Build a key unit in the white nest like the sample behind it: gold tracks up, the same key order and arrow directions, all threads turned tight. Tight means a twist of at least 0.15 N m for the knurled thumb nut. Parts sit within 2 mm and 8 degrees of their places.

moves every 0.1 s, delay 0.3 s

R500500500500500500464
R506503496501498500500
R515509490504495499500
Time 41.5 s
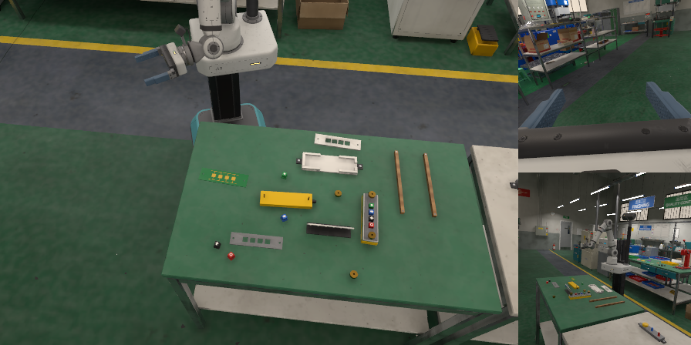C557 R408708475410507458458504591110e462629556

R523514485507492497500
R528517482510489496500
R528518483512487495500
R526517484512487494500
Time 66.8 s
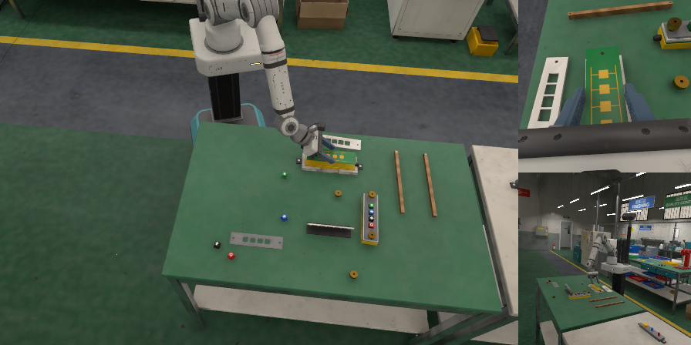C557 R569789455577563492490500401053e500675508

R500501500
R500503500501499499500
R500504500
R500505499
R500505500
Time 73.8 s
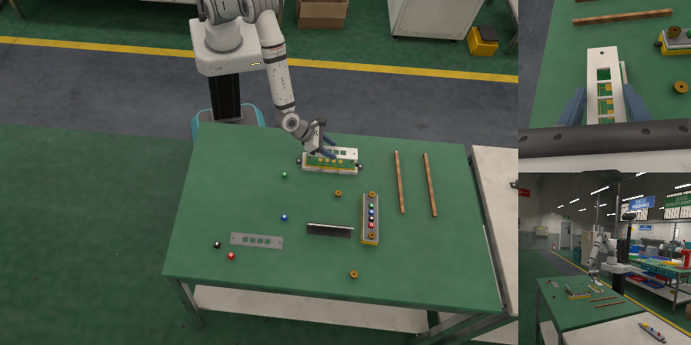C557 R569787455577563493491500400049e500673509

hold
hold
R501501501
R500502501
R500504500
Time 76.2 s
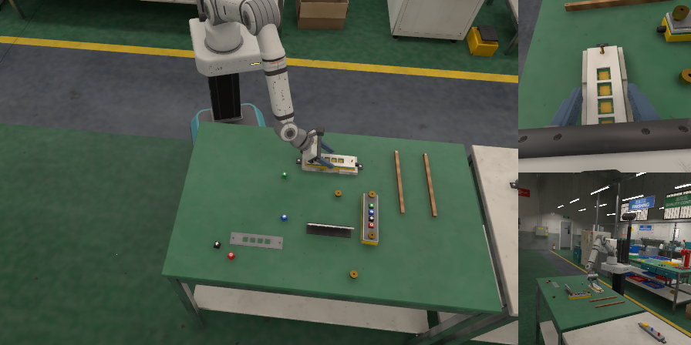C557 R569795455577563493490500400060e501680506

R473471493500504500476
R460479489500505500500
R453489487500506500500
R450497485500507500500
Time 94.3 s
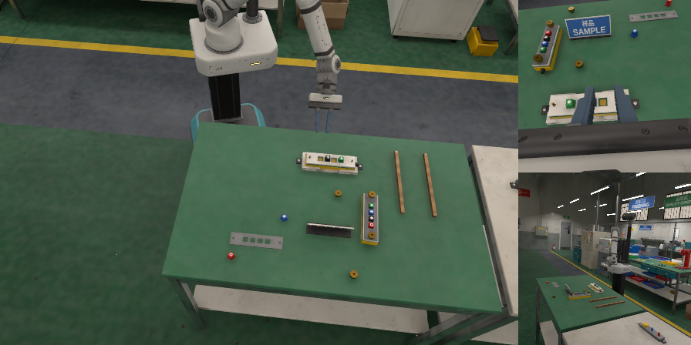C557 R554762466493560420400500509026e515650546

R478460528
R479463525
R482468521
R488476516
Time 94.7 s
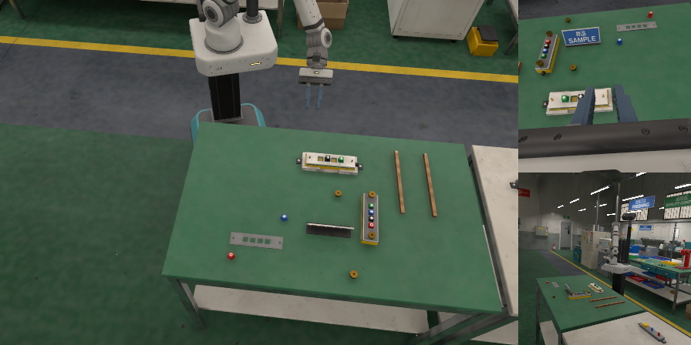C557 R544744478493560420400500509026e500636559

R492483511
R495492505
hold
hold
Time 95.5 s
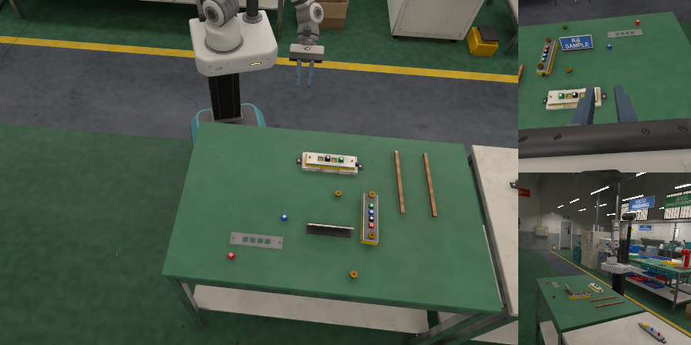C557 R538733486492560420400500509026e488630569

R500514500e499515500
R500520500e500519500
R500525500e502522498
R500526500e503522498
R500523500e501521499
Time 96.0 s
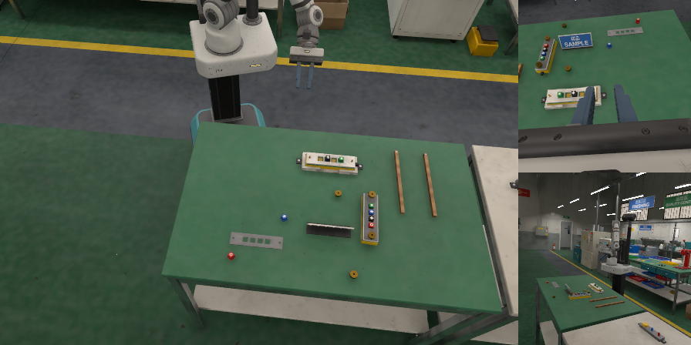C557 R538737486492560420400500509026e489636568

R500520500e499520500
R500520500e499520500
R500520500e499520500
R500521500e500521500
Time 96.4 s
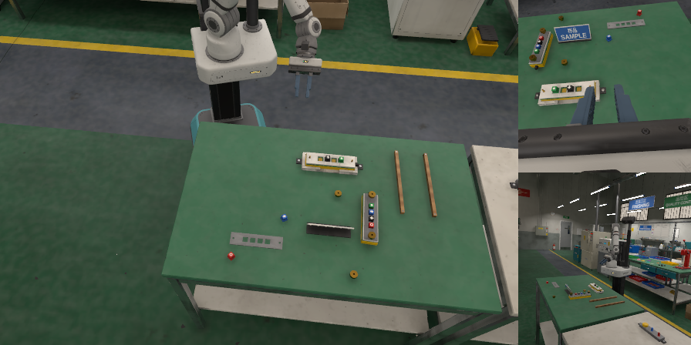C557 R538748486492560420400500509026e489645568

R500521500e499521500
R500520500e499521501
R500521500e499521500
R500521500e500521500
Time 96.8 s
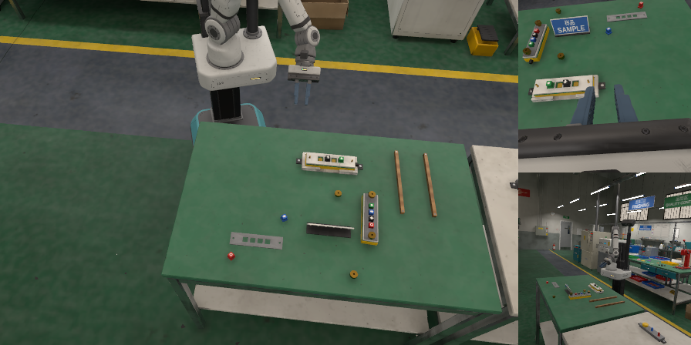C557 R538757486492560420400500509026e490655568

R500521500e499521500
R500520500e499521501
R500520500e499521501
R500517500e497520502
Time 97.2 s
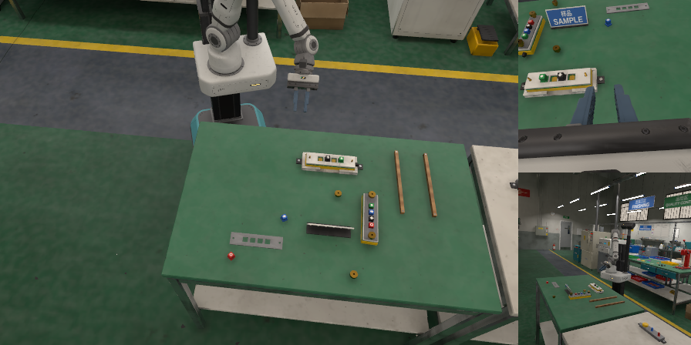C557 R538766486492560420400500509026e489664568

R500512500e496516503
hold
R500501500
hold
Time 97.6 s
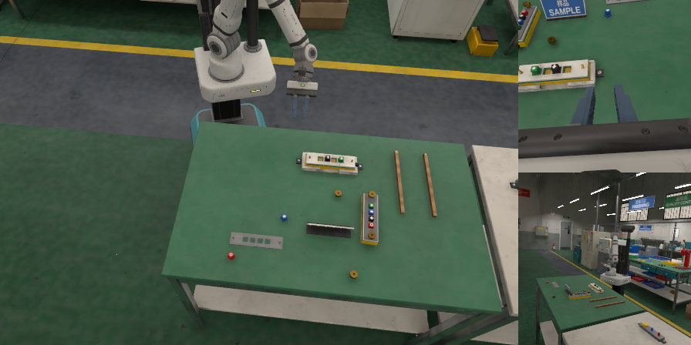C557 R538774486492560420400500509026e488672569

hold
hold
hold
B500500503
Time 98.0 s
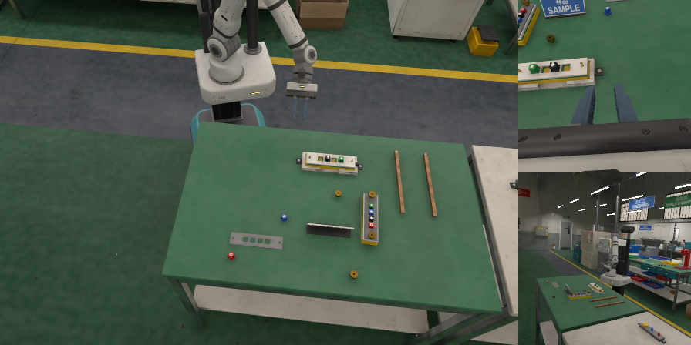C557 R538775486492560420400500509026e488673569

B500500510
B500500520
R500500501 B500500532
R501500501 B501500544
B501501555
B501501565
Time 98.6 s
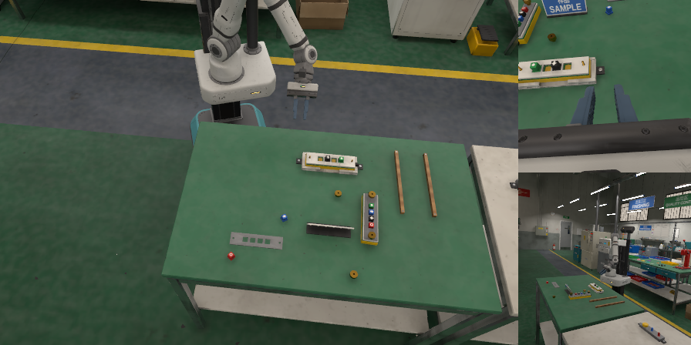C557 R540775487494560420400500507026e489673570

B501501574
R501500501 B501502584
B501502593
B501502600
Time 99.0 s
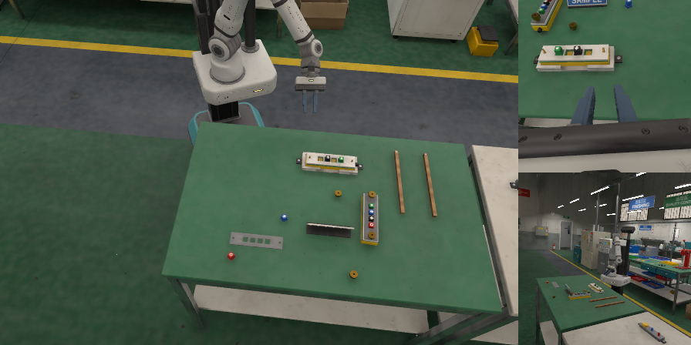C557 R552775497503560420400500496026e492673574

B502504606
R502501501500499500500 B502504611
B500503611
B501506611
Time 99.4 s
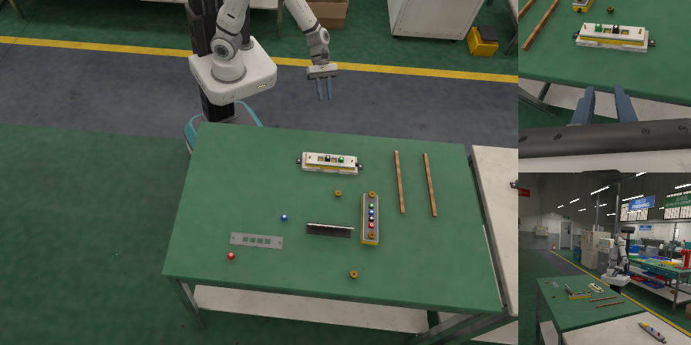C557 R570775518519560422403500477026e497673581

B501507610
B500505610
B503509608
B504509601
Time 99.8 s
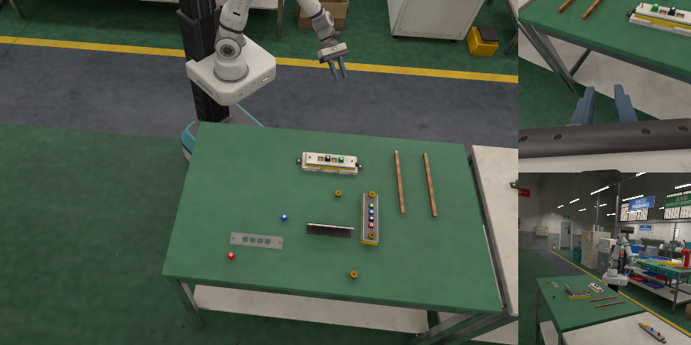C557 R588776548538560429412500452026e500673590

B500505591
B501508590
R504503502 B501509585
B498506579
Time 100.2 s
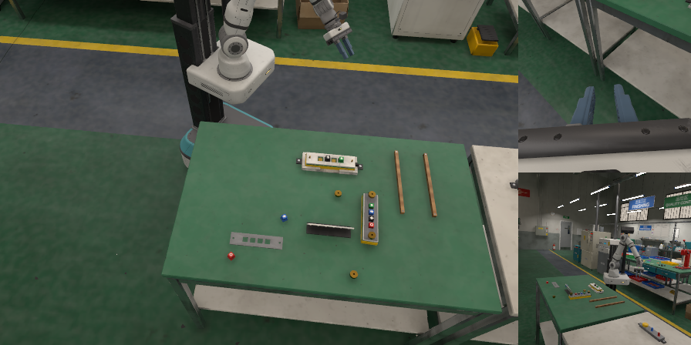C557 R596775582555560442427500431026e501673601

R496496498 B501510573
B500510564
R500501498 B498507554
B498509547
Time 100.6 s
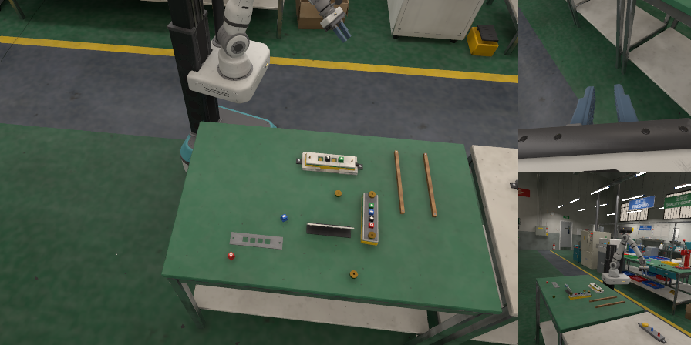C557 R597774611566559455443501418026e501673609

R503502501 B497510540
B496509531
B497510522
B499510514
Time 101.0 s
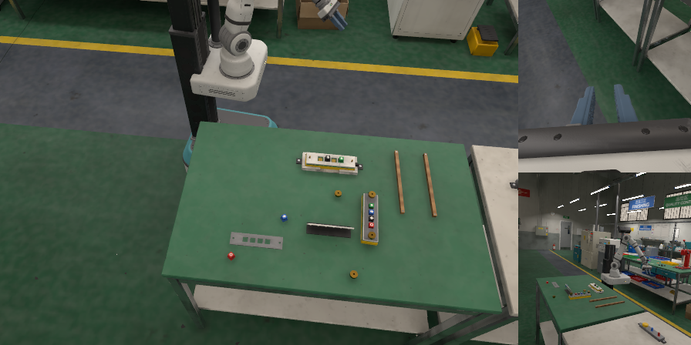C557 R596776627571560462453500412026e500673613

R500500498500501500500 B502510509
B506511505
B511510501
B515510495
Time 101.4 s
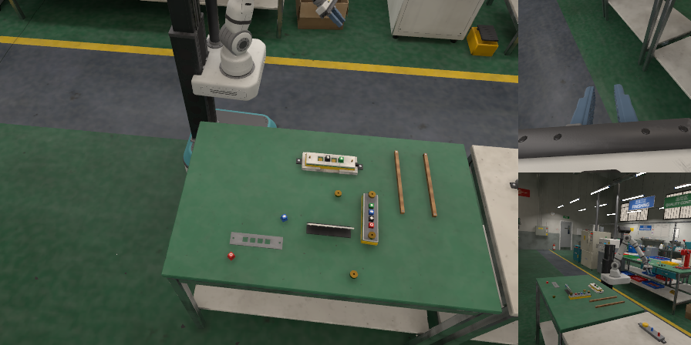C557 R595775632573560466457500410026e500673614

B520510489
B524509486
B527509484
B530508483
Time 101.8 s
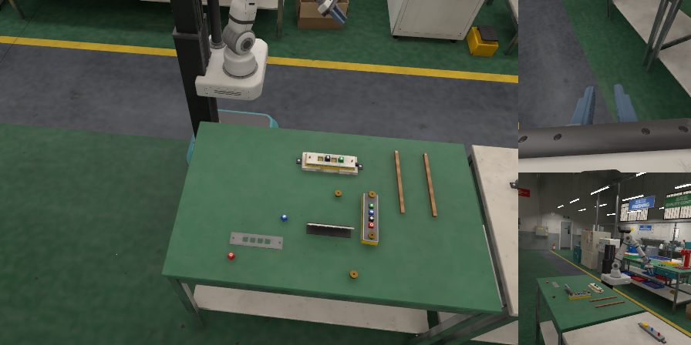C557 R599775635573560467459500409026e506673615

B534508483
R500500500 B538507482
B541506482
B544506481
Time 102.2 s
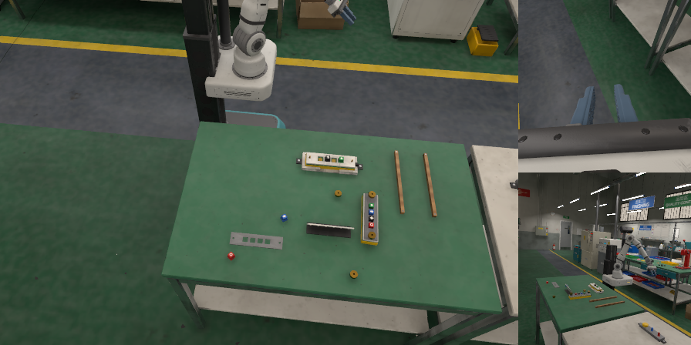C557 R612775635573560468460500409026e519673614

B547505481
B549504481
B551504481
B553503481
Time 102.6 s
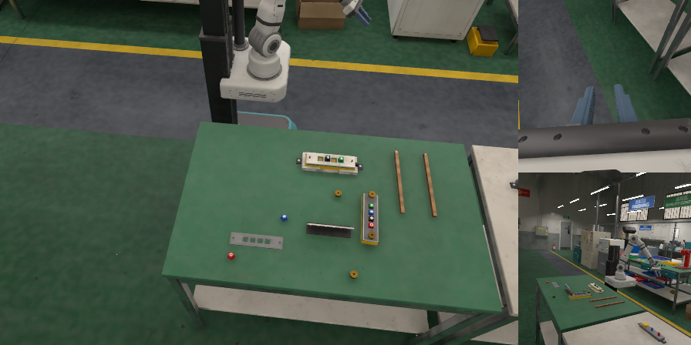C557 R630775633573560468460500409026e538673612

B555502481
B556501481
B557500481
B558500481
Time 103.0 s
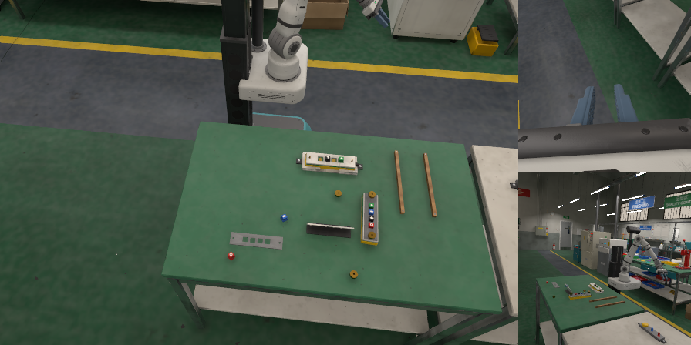C557 R652775630573560468460500409026e561673609

B558499482
B558498482
B557497484
B557497487
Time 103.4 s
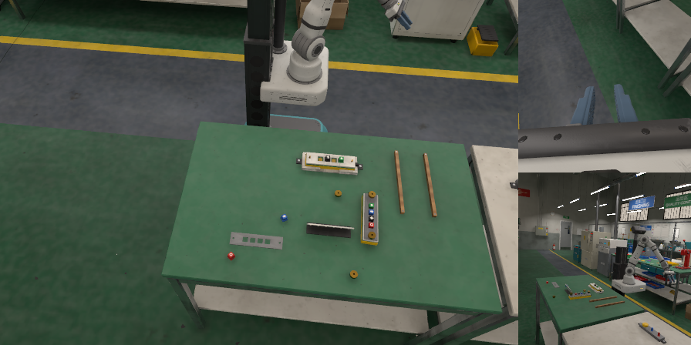C557 R677775627573560467459500409026e586673606

B556496489
B555496492
B553496495
B551496498
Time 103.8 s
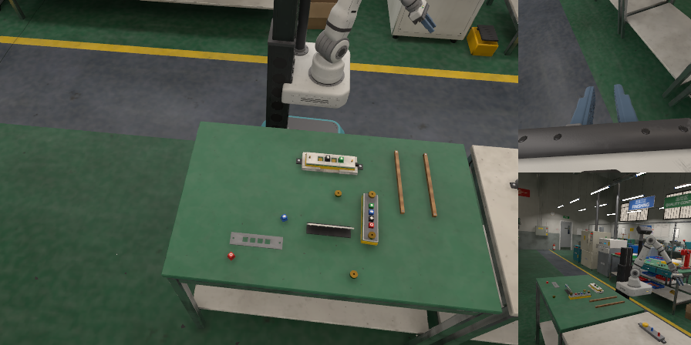C557 R703775622573560466458500409026e611673602

B549496500
B547496503
B545496506
B542496508
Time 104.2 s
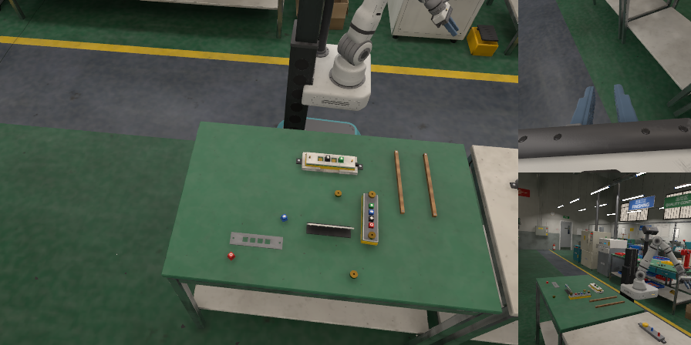C557 R726775616572560464456500410026e634673598

B538496509
B535496510
B532497511
B529497512
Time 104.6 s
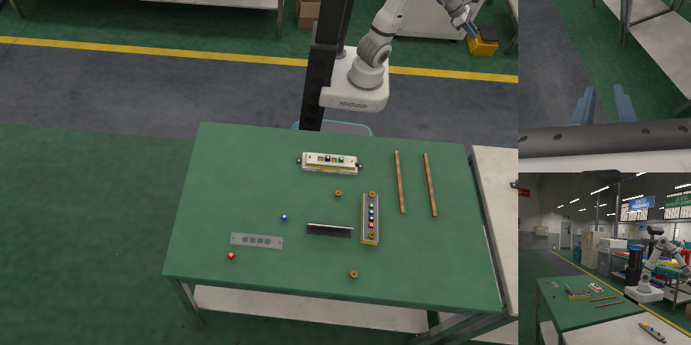C557 R746775611571560464455500411026e652673595

B525497512
B521497512
B517497512
B512497512
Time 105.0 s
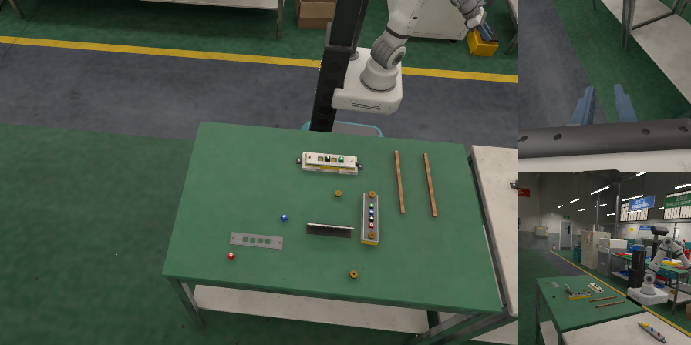C557 R759775609571560463454500411026e664673593

B508497512
hold
B502498507
B501498500
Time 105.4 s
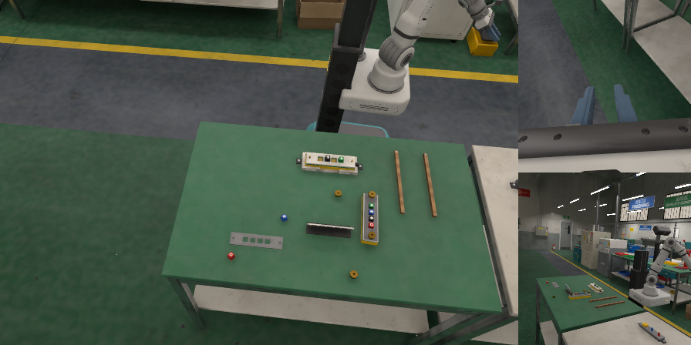C557 R765775608571560464455500411026e670673592

B500498491
B499498480
B500498466
R500500499 B500498454
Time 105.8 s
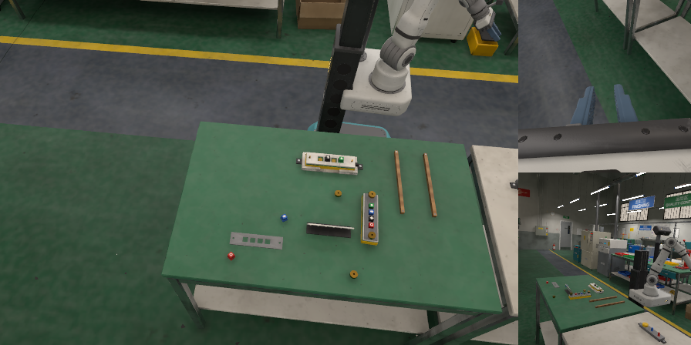C557 R766775608572560464455500411026e670673592

R501500498 B500498444
R500500499 B499498435
B499497428
B499497419
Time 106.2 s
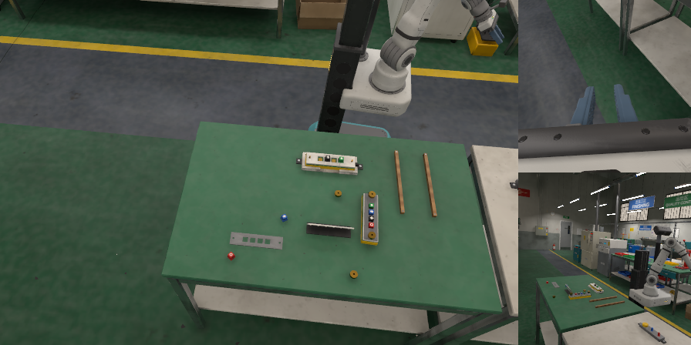C557 R767775600569560460450500414026e671673589

R500500499 B499497412
B499496405
B499496399
B500495394
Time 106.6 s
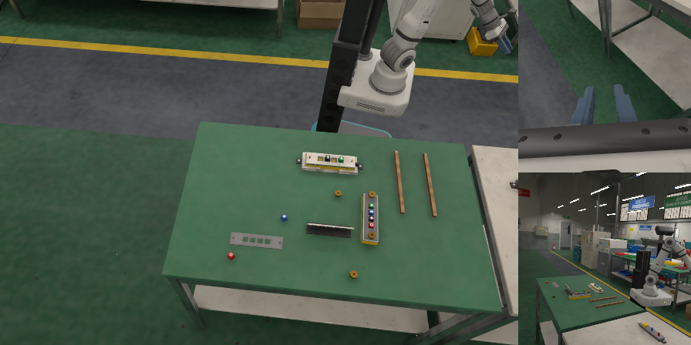C557 R769775579563560450437500422026e673673583

R500500500 B500494387
R500500498 B500494382
B498495379
B501491379
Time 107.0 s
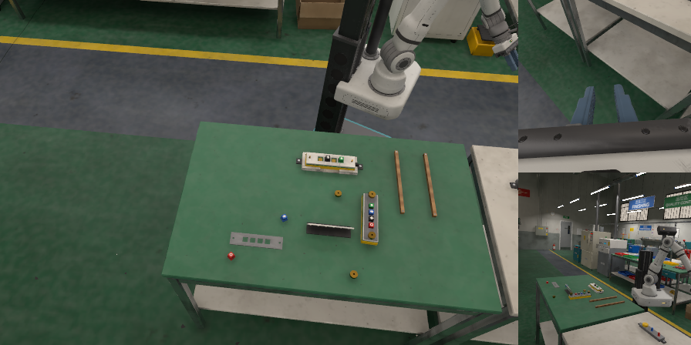C557 R767775551551560438423500436026e674673574

R500501497501501500500 B500492376
B499493372
B501489376
B499490379
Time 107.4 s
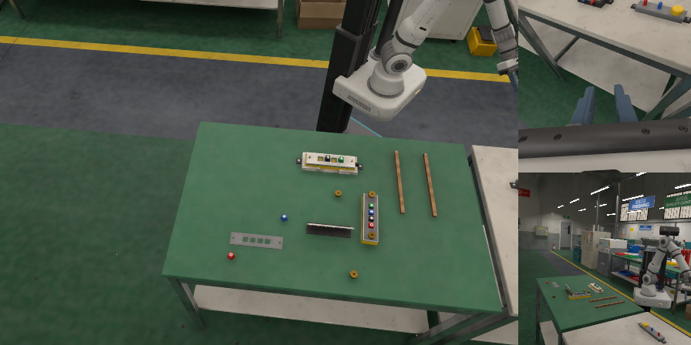C557 R757775518535560428410500457026e672673564

B496490381
R500499501 B499484394
B497486395
B497484394
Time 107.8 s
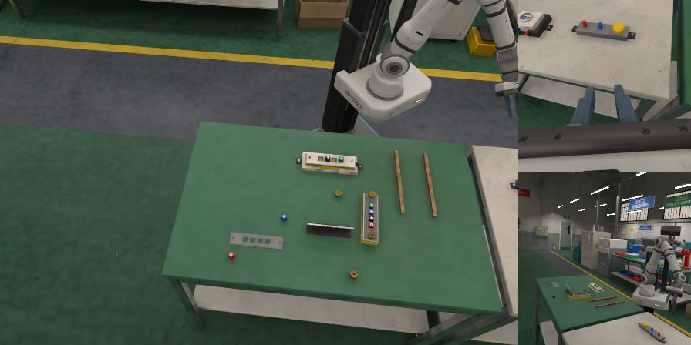C557 R739775487513560421401500484026e669673552

B500481404
B496484409
R504499505 B496481415
B497479426
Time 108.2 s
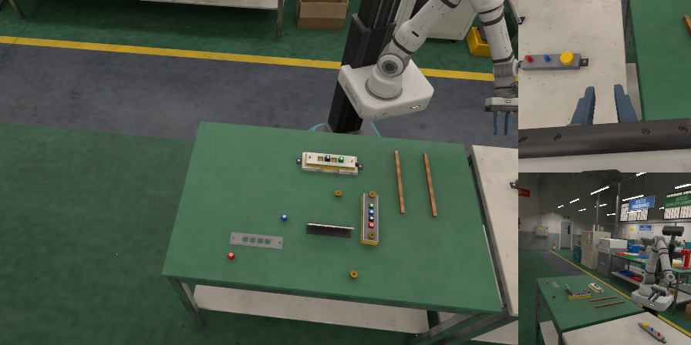C557 R715775462495560420400501507026e663673544

B495480428
R503499502 B497477436
B496478445
B495477449
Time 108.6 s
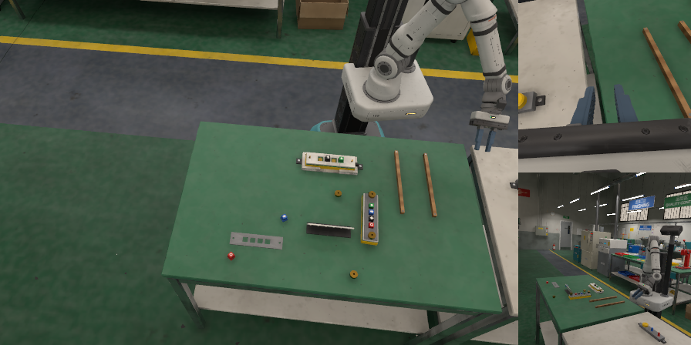C557 R694775449479560423404500526026e658673538

B496475457
R499501499500499500500 B496475463
R502500501 B496475470
hold
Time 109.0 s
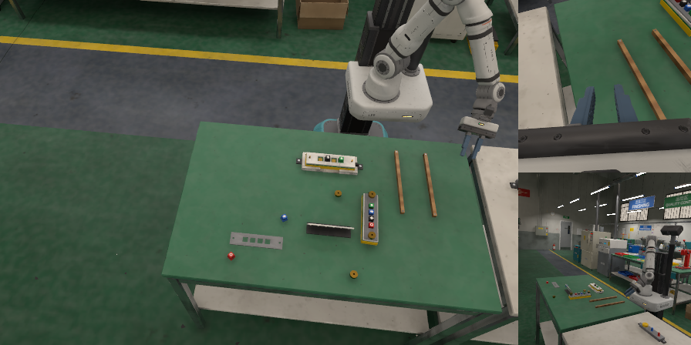C557 R680775442471560426407500537026e655673536

hold
hold
hold
hold
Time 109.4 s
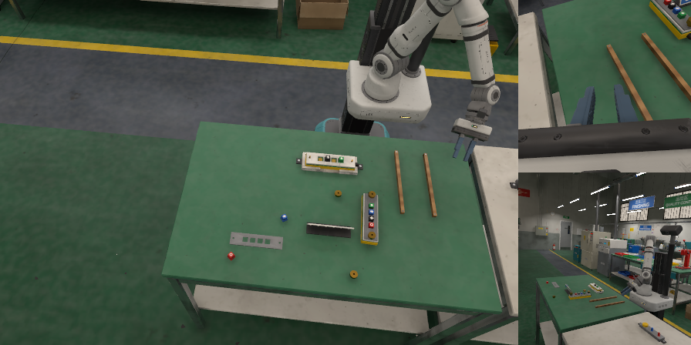C557 R675775441468560426408500540026e653673536

hold
hold
R501500501
hold
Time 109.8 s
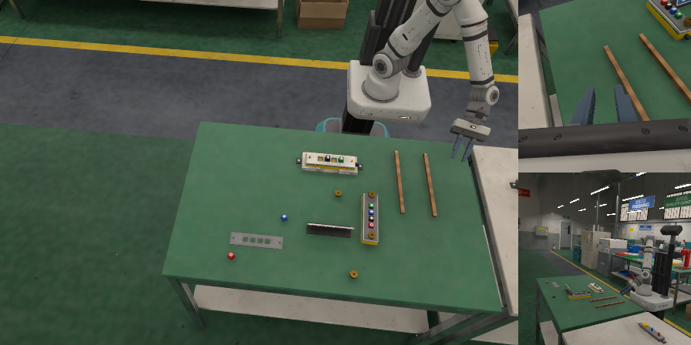C557 R674775441468560427409500540026e653673536

hold
B501500500
B507500501
B518500502
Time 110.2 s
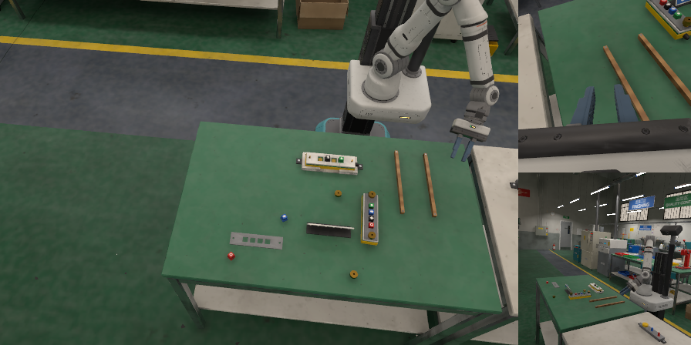C557 R674775441468560427409500541026e653673536

B529500504
B537502511
B540502512
B539502513
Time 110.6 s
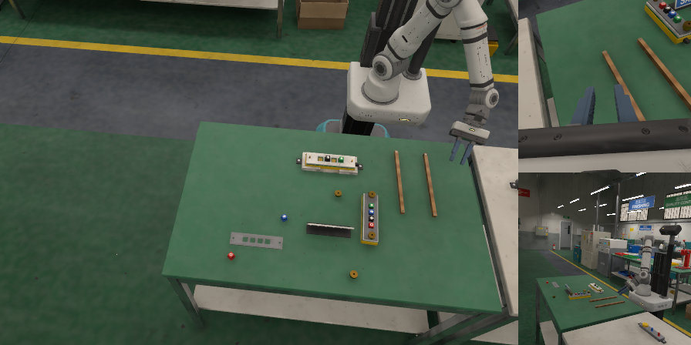C557 R671775434467560427409500542026e652673528

B533502513
B523503511
hold
hold
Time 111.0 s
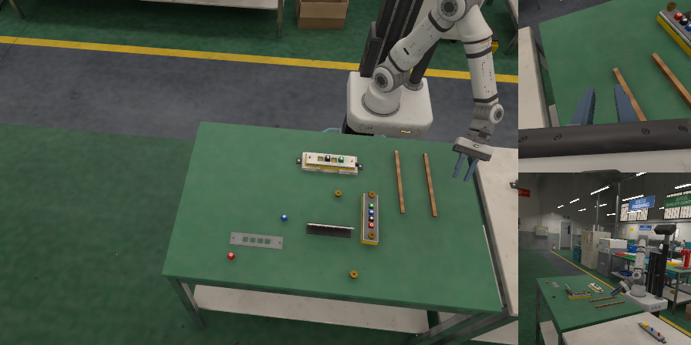C557 R670776418468560427409500541026e650673513

hold
hold
hold
hold
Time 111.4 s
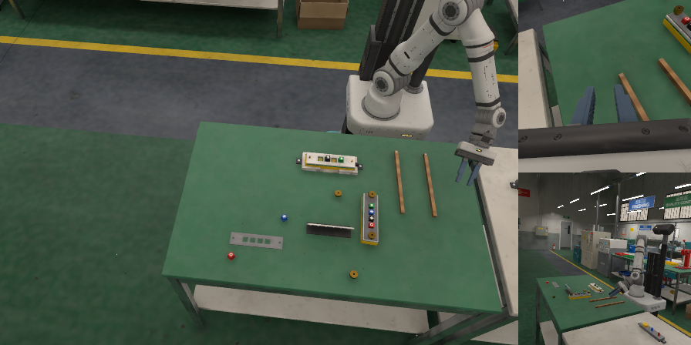C557 R671775416468560427408500540026e650673510

hold
hold
R489500499500502500511 B500500500
R476500498501503500500
R462500497503503499500
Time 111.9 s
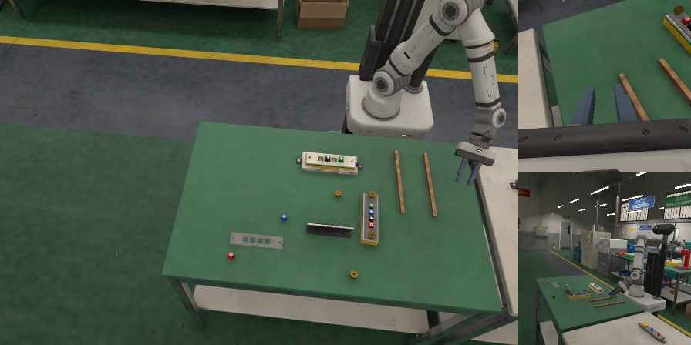C557 R671775416468560427408500540026e650673510

R453500497504502499500
R449501495505499498500
R449502495505497497500
R449501495505496497500
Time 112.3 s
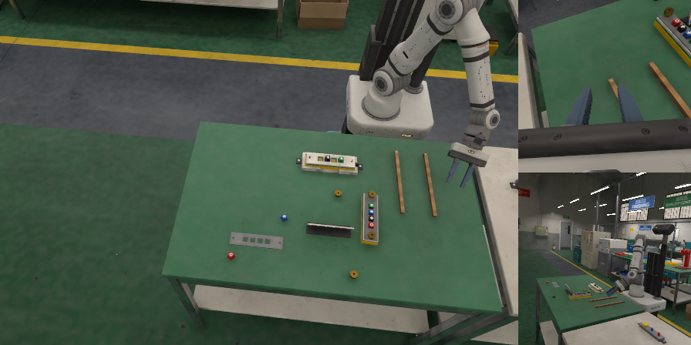C557 R659775415466562430410500543037e644671512

R450500496505495497500
R450500495504495497500
R449500495503495498500
R449500494502495498500
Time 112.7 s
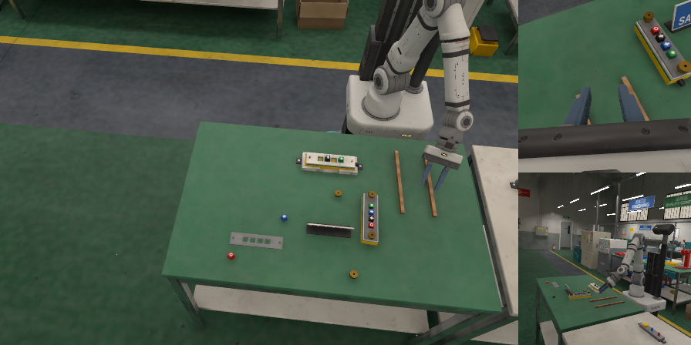C557 R637776412472569433408500539037e635669516

R449500494502495497500
R449500494502495498500
R450499494501494498500
R450499494501493498500
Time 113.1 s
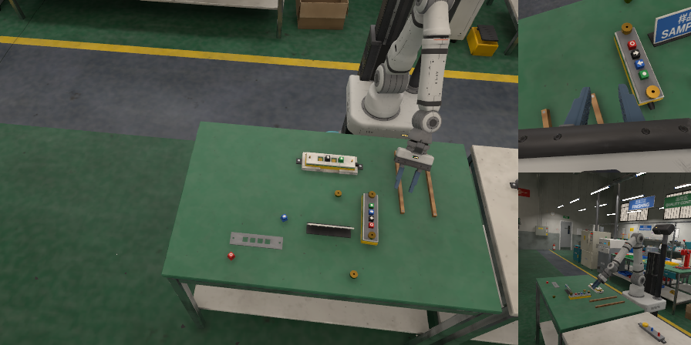C557 R614776410480573435405502531037e629669516

R449500494500492499500
R449500493499491499500
R450499493499490499500
R450498493499490499500
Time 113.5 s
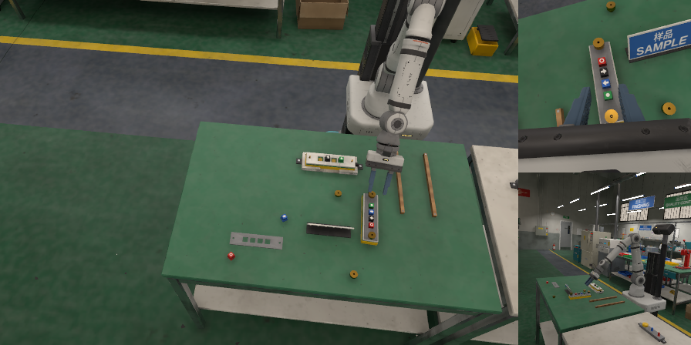C557 R592776407490575435402505521037e621671511

R450498493498489500500
R449499493497488501500
R449499493496487501500
R450499493495486502500
